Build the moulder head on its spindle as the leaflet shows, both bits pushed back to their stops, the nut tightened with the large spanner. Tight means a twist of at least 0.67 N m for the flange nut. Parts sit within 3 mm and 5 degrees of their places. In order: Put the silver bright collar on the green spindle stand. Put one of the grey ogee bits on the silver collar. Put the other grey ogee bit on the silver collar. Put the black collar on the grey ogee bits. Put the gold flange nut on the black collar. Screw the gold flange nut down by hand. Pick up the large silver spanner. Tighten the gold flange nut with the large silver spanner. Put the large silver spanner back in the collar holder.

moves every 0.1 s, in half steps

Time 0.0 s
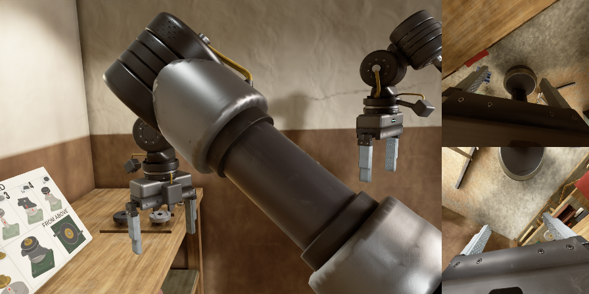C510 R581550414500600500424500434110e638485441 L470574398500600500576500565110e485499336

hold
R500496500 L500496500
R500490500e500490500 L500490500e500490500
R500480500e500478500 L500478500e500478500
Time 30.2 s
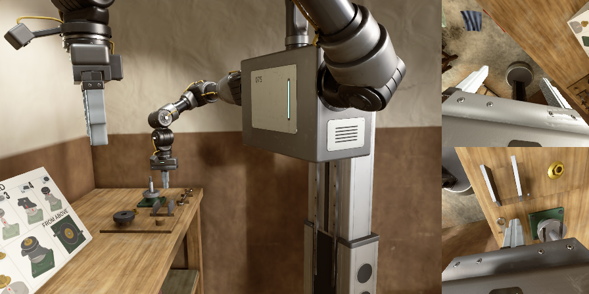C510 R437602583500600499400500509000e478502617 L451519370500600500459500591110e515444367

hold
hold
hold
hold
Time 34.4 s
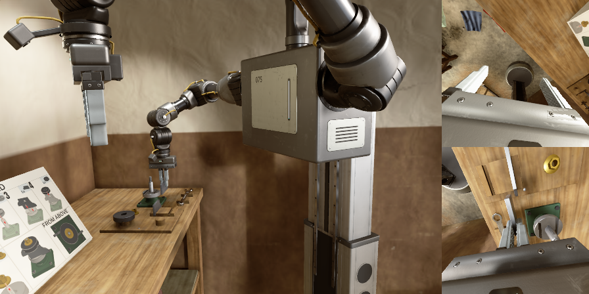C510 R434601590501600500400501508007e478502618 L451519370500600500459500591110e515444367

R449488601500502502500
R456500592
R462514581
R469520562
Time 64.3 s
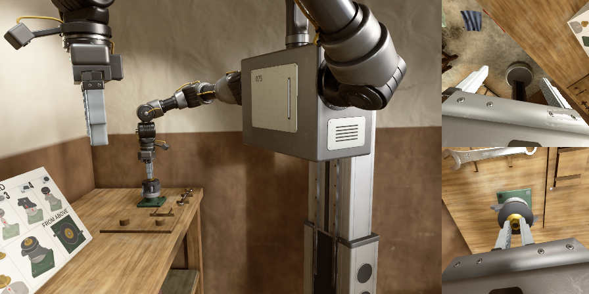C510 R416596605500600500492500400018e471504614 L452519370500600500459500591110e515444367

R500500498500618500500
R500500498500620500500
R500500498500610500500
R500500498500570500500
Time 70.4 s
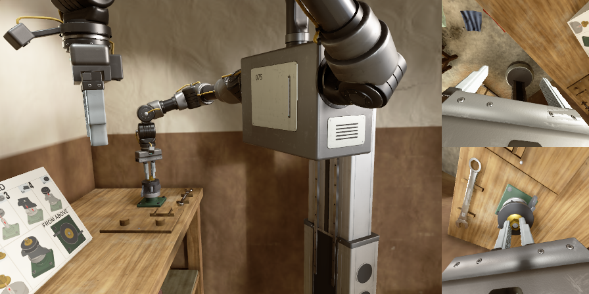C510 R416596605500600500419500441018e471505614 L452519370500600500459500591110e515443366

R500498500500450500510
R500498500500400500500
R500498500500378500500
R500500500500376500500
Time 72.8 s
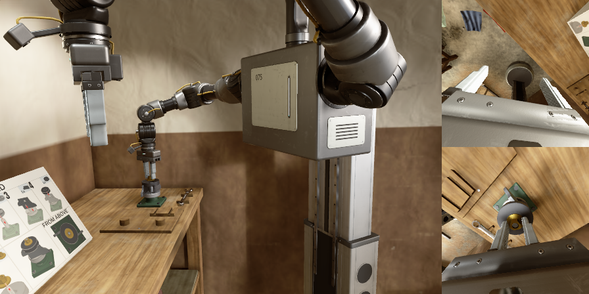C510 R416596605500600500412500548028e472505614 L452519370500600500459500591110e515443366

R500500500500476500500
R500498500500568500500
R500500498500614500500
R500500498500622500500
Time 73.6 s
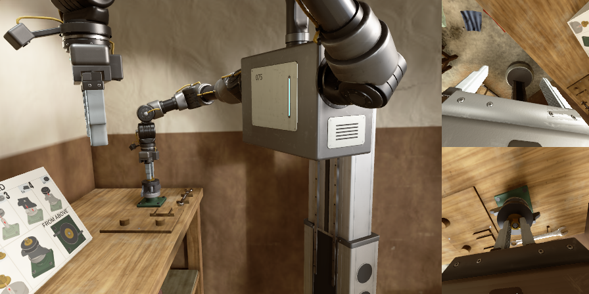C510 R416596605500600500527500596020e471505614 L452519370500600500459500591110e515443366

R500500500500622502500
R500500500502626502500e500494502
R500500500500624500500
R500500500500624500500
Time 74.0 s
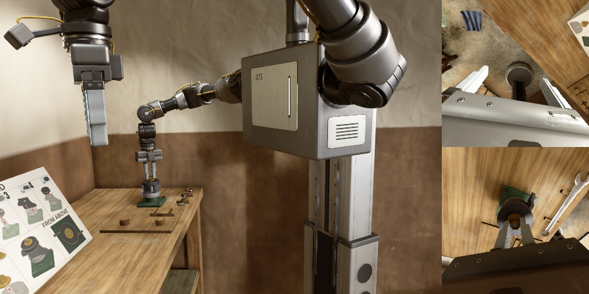C510 R416596605500600500588500548020e472505614 L452519370500600500459500591110e515443366

R500500500500622500500
R500500500500624500500
R500500500500624500500
R500500500500622500500
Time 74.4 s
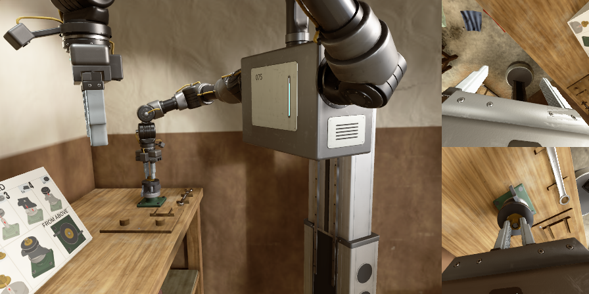C510 R416596605500600500588500453020e472505614 L452519370500600500459500591110e515443366

R500500500500624500500
R500500500500626500500
R500500500500626500500
R500500500502624500500
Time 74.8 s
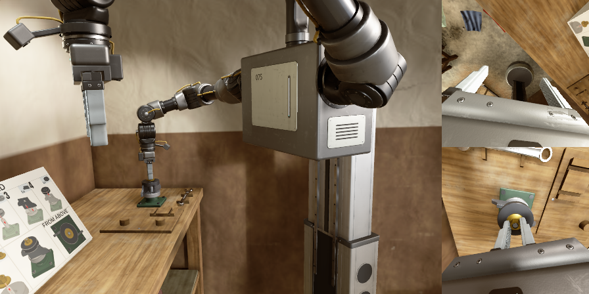C510 R416596605500600500529500404020e472506614 L452519370500600500459500591110e515443366

R500500500502624500500
R500500500500624500500
R502500500500624502500
R502500500500616502500
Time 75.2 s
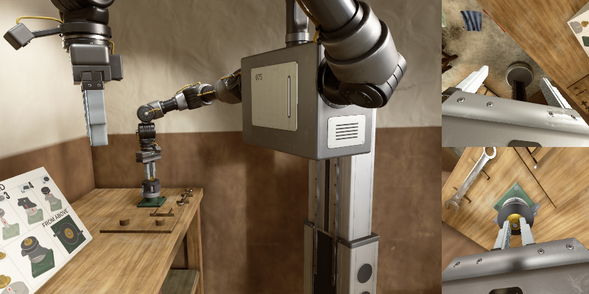C510 R416597605500600500434500425020e472506614 L452519370500600500459500591110e515443366

R500500500500574500500
hold
R500498498500504500500
hold
hold
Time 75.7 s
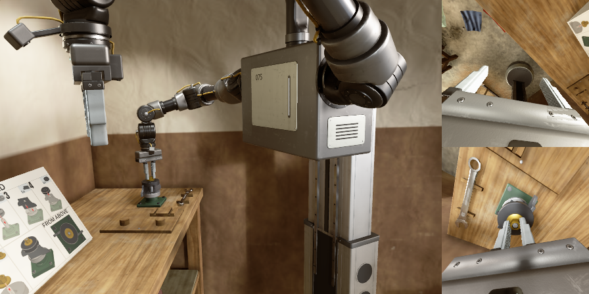C510 R416597605500600500419500441020e472506614 L452519370500600500459500591110e515443366

R500498500500452500510
R502498500500402500508
R502500500500382500500
R500500500500378500500
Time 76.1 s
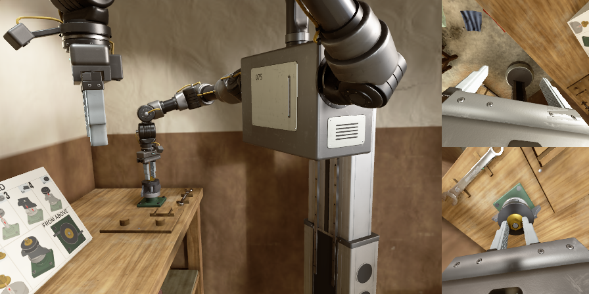C510 R416596605500600500463500407028e472506614 L452519370500600500459500591110e515443366

R500500500500378498500
R500500498500378498500
R500500498500380500500
R500498500500380500500
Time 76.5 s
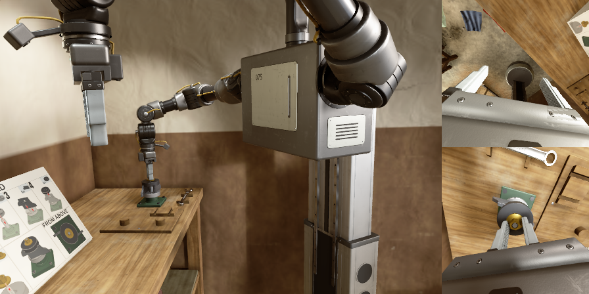C510 R416597605500600500548500412028e472506614 L452519370500600500459500591110e515443366

R502498502500378500500
R502500500500378500500
R500500500500380500500
R500500500500378500500
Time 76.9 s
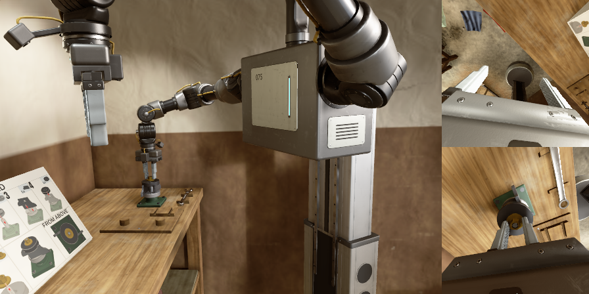C510 R416596605500600500598500481028e472506614 L452519370500600500459500591110e515443366

R500500500500378500500
R500500500500378500500
R500498500500380500500
R500498498500378500500
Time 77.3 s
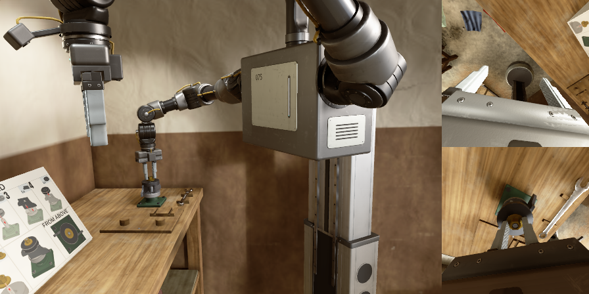C510 R416597605500600500577500564028e472506614 L452519370500600500459500591110e515443366

R500500500500378500500
R500500500500378500500
R500500500500380500500
R502500500500380500500
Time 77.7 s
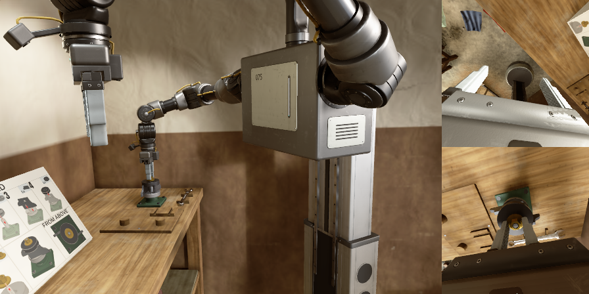C510 R416596605500600500510500599028e472505614 L452519370500600500459500591110e515443366

R502500500500378498500
R500498500500394498488
R500500498500478500500
R500500500500566502500
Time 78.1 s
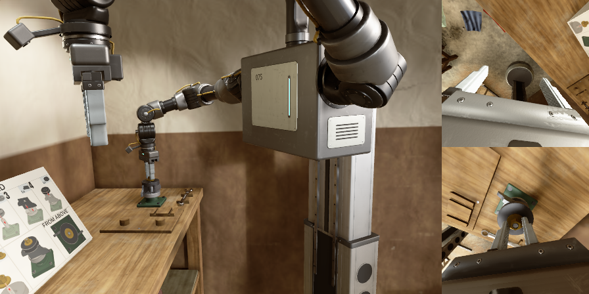C510 R416597605500600500443500582024e471506614 L452519370500600500459500591110e515443366

R500500500500612500500
R502500500500622500500
R502500500500622500500
R502500500500620500500
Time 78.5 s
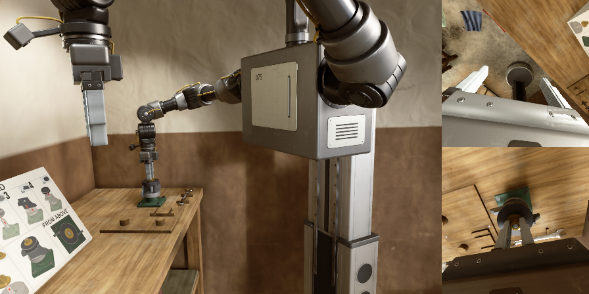C510 R416597605500600500523500597018e472506614 L452519370500600500459500591110e515443366

R502500500500620500500
R502500498500622500500
R502500498502624500500
R502500498502620500500
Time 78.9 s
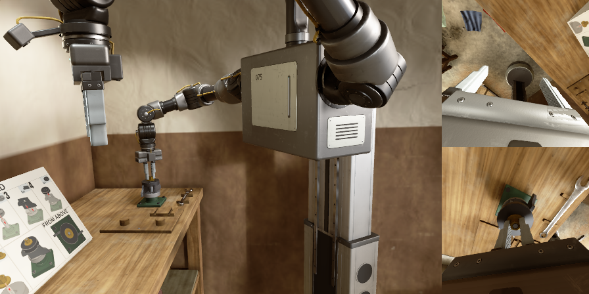C510 R416597605500600500590500544018e472506614 L452519370500600500459500591110e515443366

R502500498500620500500
R502500498500620500500
R502498498500622500500e496496501
R500498498500622500500
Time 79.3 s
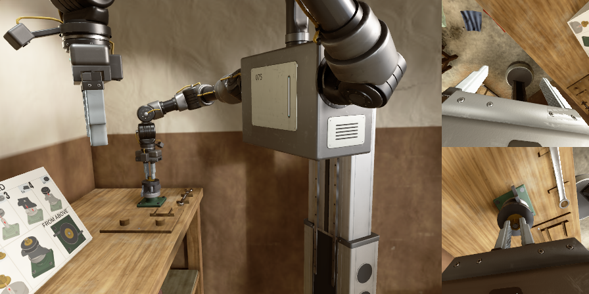C510 R416597605500600500591500459018e472506614 L452519370500600500459500591110e515443366

R500498498500620500500
R500498498500622500500
R500498498502624500500
R500498498502622500500
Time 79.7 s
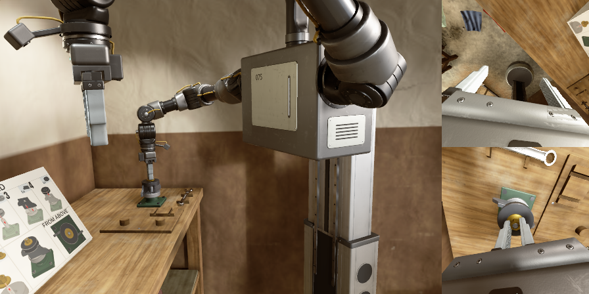C510 R416597605501600500526500403018e472506614 L452519370500600500459500591110e515443366

R500498498500620502500
R500498500500622502500
R500498500500622500500
R500498500500616500500
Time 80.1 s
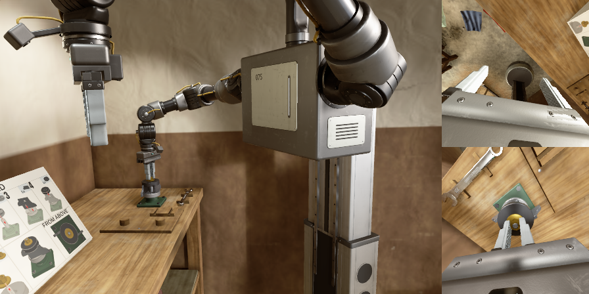C510 R416597605500600500442500418018e472507614 L452519370500600500459500591110e515443366

R500498500500572500500
R500498500500528500500
hold
hold
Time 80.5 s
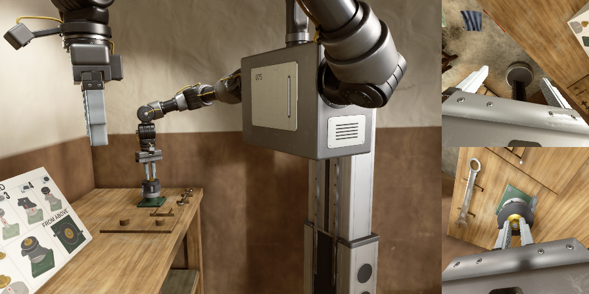C510 R416597605500600500419500441018e472507614 L452519370500600500459500591110e515443366

hold
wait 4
R500496500500450500510
R500496500500402500500
R500498500500378500500
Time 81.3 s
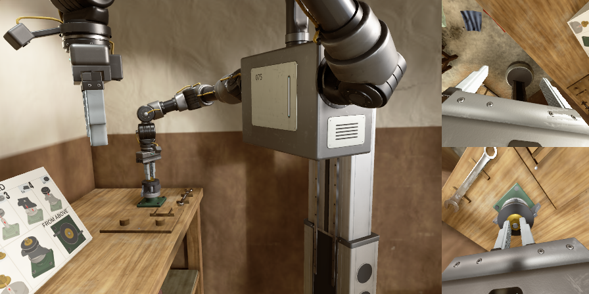C510 R416597605500600500453500412027e472507614 L452519370500600500459500591110e515443366

R500498500500376500500
R502500500500376500500
R502500500500376500500
R502500500500376500500
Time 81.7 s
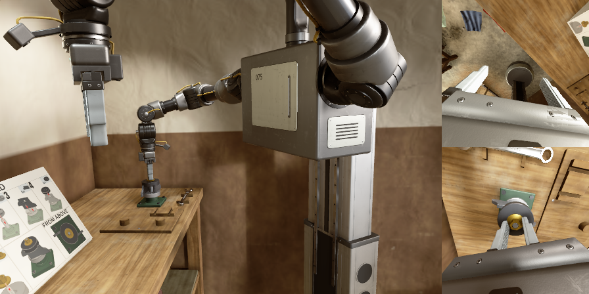C510 R416597605500600500540500408028e472506614 L452519370500600500459500591110e515443366

R500500500500378500500
R500498500500376500500
R500500498500376500500
R500500500500376500500
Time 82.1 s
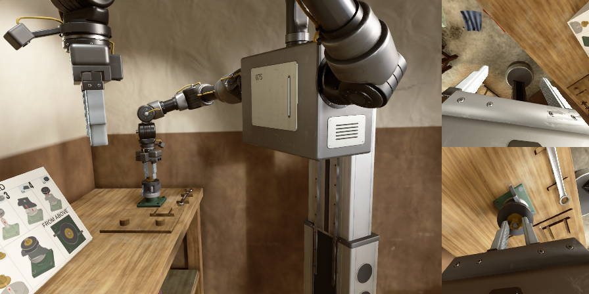C510 R416597605500600500597500474028e472506614 L452519370500600500459500591110e515443366

R500500500500376500500
R500498500500376500500
R500498500500376500500
R500500500500376500500
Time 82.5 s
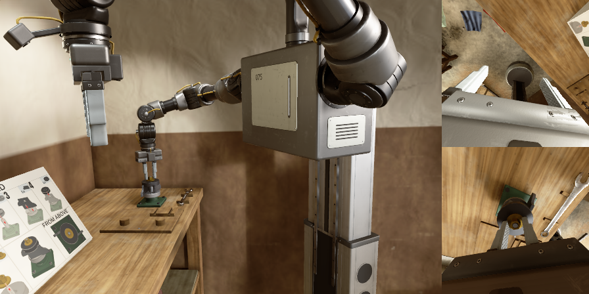C510 R416596605500600500586500550028e472506614 L452519370500600500459500591110e515443366

R502500500500378500500
R502500498500376500500
R500500500500378500500
R500500500500376500500
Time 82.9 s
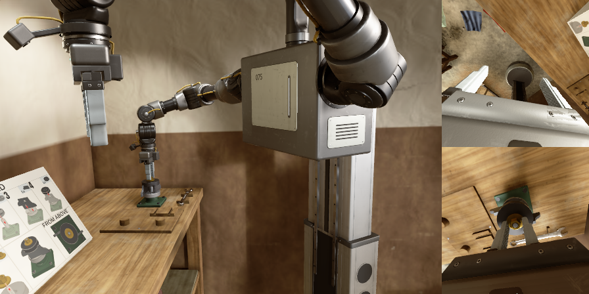C510 R416597605500600500504500600028e472506614 L452519370500600500459500591110e515443366

R500500500500376500500
R500498500500376500500
R500498500500376500500
R500498500500376500500
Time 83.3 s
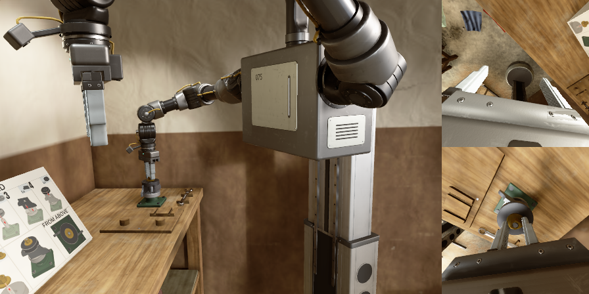C510 R416596605500600500425500566028e472506614 L452519370500600500459500591110e515443366

R500500500500392498487
R502500500500474498500
R502502498500564500500
R502500500500612500500
